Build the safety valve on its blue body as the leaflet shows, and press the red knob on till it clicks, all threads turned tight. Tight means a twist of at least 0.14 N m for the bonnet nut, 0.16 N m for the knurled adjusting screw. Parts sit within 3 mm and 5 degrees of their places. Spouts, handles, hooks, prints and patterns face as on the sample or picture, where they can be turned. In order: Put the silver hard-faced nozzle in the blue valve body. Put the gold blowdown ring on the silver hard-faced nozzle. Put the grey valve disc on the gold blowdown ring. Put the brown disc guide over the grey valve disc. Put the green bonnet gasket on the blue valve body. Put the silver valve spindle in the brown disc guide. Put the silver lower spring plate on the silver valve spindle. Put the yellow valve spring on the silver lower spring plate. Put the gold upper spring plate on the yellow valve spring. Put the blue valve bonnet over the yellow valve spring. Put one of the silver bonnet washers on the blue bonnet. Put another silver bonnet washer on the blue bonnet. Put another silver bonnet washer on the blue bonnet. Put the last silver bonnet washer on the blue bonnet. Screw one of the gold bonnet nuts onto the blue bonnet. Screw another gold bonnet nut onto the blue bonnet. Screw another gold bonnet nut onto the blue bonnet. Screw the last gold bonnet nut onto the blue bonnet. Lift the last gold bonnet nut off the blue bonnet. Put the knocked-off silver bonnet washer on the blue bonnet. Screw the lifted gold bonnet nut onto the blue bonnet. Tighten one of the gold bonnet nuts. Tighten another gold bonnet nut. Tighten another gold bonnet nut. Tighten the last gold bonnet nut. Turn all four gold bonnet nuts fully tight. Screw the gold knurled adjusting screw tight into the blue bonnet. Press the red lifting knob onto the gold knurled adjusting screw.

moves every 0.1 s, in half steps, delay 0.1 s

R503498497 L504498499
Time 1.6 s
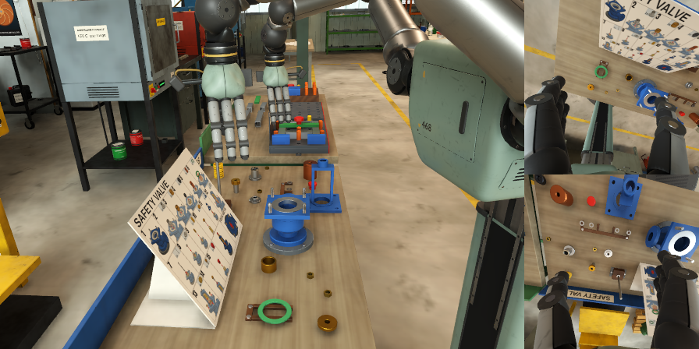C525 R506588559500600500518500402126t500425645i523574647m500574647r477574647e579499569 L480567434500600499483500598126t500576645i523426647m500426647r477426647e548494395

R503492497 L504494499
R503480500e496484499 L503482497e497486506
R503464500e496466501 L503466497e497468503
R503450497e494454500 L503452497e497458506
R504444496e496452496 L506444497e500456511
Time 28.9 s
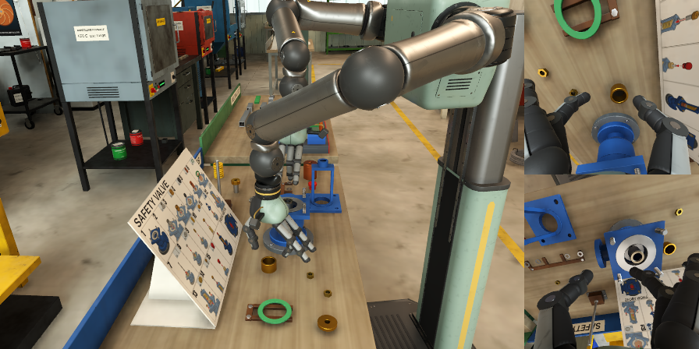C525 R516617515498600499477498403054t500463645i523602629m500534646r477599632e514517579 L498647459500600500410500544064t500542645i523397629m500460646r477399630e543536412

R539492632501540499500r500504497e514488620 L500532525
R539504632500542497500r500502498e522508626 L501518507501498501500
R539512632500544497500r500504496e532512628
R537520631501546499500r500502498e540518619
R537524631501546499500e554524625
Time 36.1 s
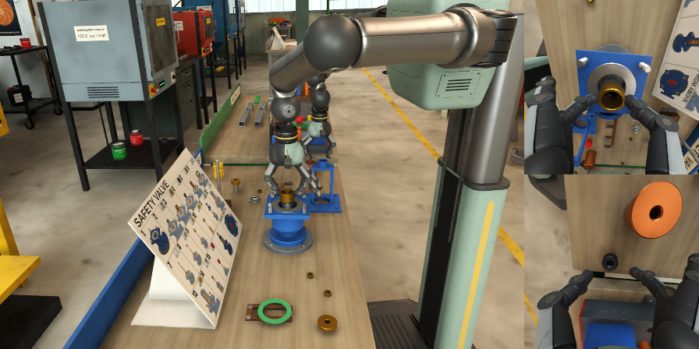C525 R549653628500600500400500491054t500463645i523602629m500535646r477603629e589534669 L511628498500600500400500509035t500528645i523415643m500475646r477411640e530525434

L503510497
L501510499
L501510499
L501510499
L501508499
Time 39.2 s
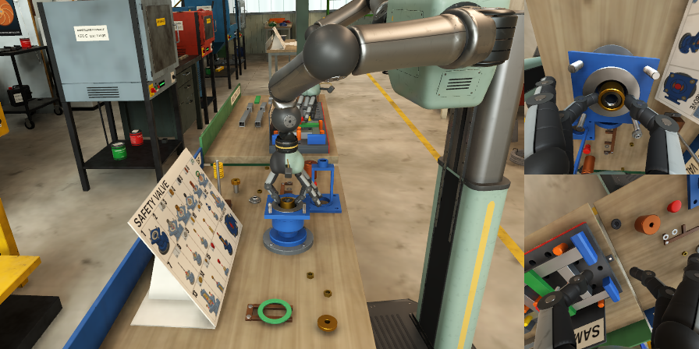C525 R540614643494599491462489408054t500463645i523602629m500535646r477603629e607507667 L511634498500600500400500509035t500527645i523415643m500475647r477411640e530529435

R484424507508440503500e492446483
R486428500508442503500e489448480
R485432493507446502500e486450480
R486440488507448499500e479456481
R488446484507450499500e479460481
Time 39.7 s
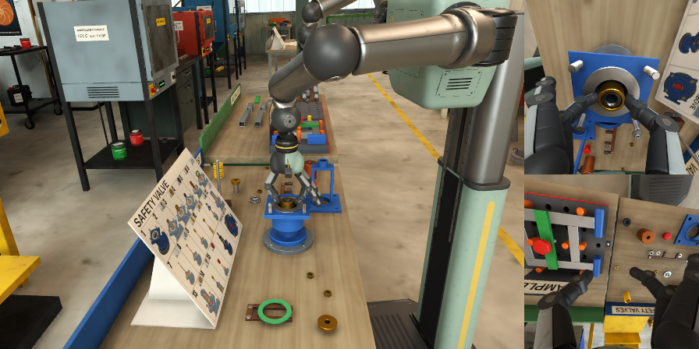C525 R536595645495600495516496401054t500463645i523602629m500535646r477603629e605492662 L511634498500600500400500509035t500527645i523415643m500475647r477411640e530529435

R489452483504454499500e482464481
R493460481503460497500e480470483
R495466483503466497500e480476486
R495472483504472499500e483482488
R496480487503480500500e486486488
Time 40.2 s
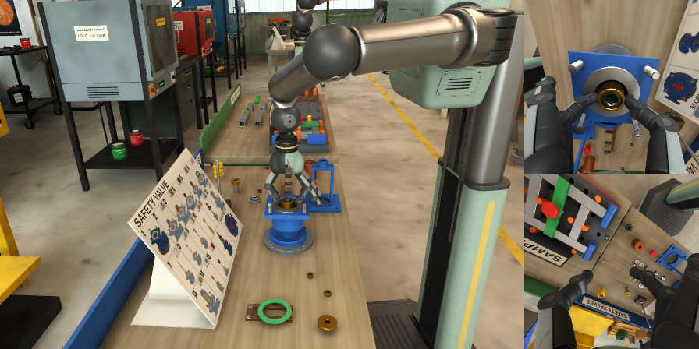C525 R533583641499600499555499416054t500463645i523602629m500535646r477603629e601482657 L511634498500600500400500509035t500527645i523415643m500475647r477411640e530529435

R499488490501488499500
R500492494500494500500
R501496499500498500500
hold
hold
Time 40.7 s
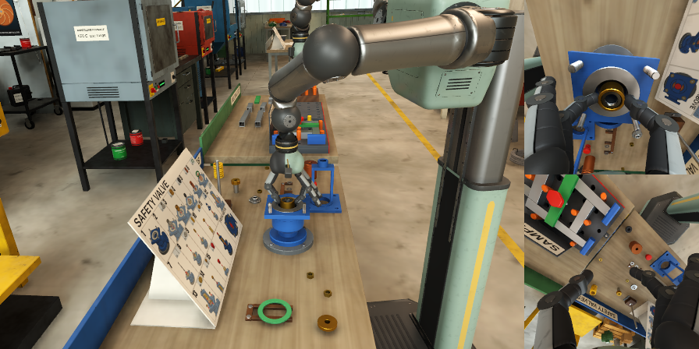C525 R532580639500600500564500423054t500463645i523602629m500535646r477603629e599480655 L511634498500600500400500509035t500527645i523415643m500475647r477411640e530529435

hold
L501498499500500500500
hold
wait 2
L501500499t500495499m500510498
Lt500499500m500502500
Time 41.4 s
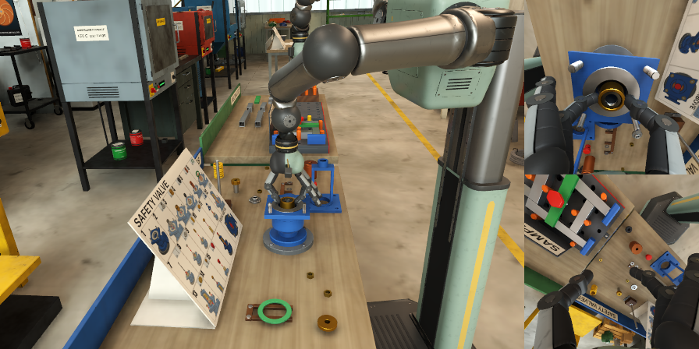C525 R531580639500600500564500423054t500463645i523602629m500535646r477603629e599480655 L511634498500600500400500509035t500527645i523415643m500475647r477411640e530529435

L504502499t500501500m500499500
hold
Lt500502500m500499500
Lm500499500
Lt500505500m500496500
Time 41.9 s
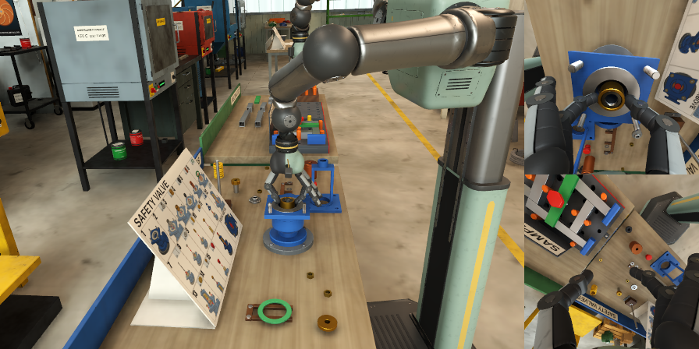C525 R531580639500600500564500423054t500463645i523602629m500535646r477603629e599480655 L511634498499600500400499509037t500528645i523415643m500473647r477411640e530529435

Lt500509500i500493495m500491500r500494496
R503498497 Lt500510500i500491494m500489500r500493495
Lt500509500i500490493m500489500r500493495
Lt500507500i500490492m500489500r500494495
Lt500501500i500491493m500492500r500495496
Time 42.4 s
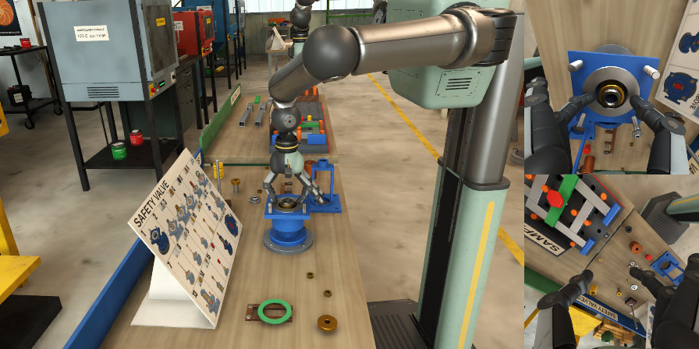C525 R531580639500600500564500423054t500463645i523602629m500535646r477603629e599480655 L511634498500600500400500509054t500538645i523406636m500466646r477404635e529529435

Lt500498500i500493494m500500501r500494494
Lt500494500i500498498m500509500r500496496
Lt500491499i500504503m500516498r500501500
Lt500491499i500506505m500516498r500504503
L503494497t500500501i500501501m500497501r500501500
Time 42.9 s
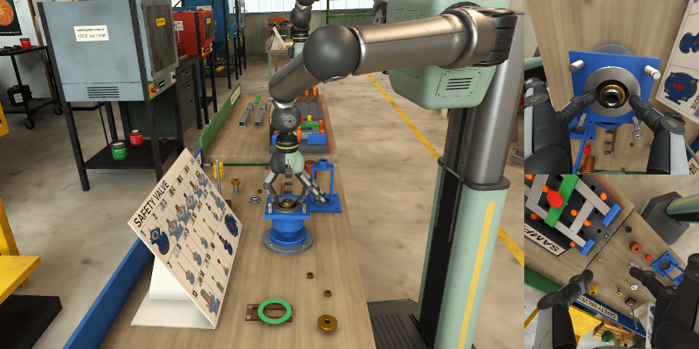C525 R532580639500600500564500423054t500463645i523602629m500535646r477603629e599480655 L511634498500600500400500509043t500534644i523404635m500473645r477405635e530529435

L503478494t500503501i500491492m500491502r500490491
L500458483i500491493m500490502r500488490
L502440459i500493494
L504434432
L503438405r500498498e545436429
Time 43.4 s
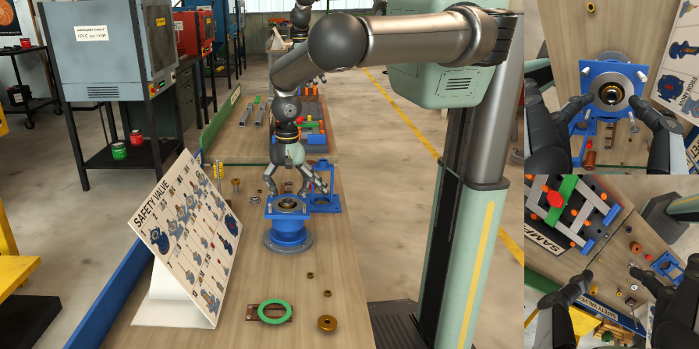C525 R531580639500600500564500423054t500463645i523602629m500535646r477603629e599480655 L511624492500600500400500509051t500535645i523398630m500466647r477398630e532524430

L503452388e556440423
L503462380e566462416
L506474377r500498498e569484422
L503482377
L504490374
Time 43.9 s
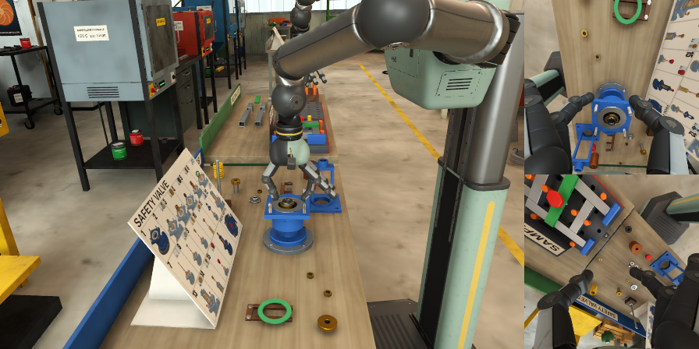C525 R532580639500600500564500423054t500463645i523602629m500535646r477603629e599480655 L511614462500600500400500509052t500535645i523397629m500466647r477400631e548513408

L504498374
L503508377
L502518393e550508465
L503526414e536516477
L502528448e517522486
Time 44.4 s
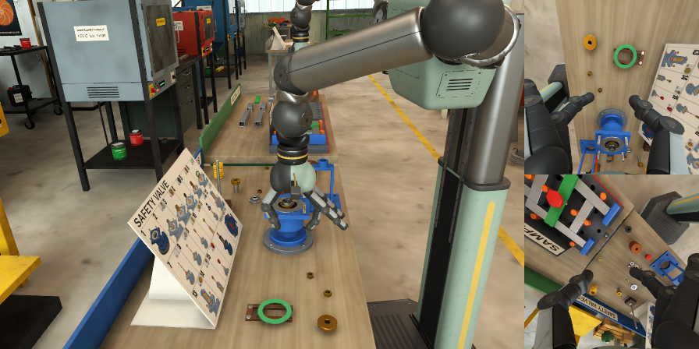C525 R532580638500600500564500423054t500463645i523602629m500535646r477603629e599480655 L511616430500600501400500509052t500535645i523397629m500466647r477400631e566515392

L502524476
L502512493
hold
hold
hold
